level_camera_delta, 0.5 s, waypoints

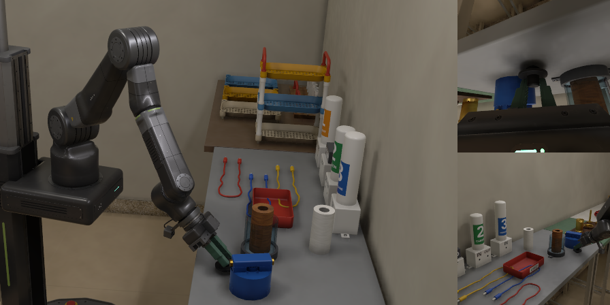R 41 867 1392, 69 69 -23, 32 0 95, 20. Camera 1743, 2 38 92, 100 -6 0

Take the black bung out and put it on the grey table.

R500501500500499500526
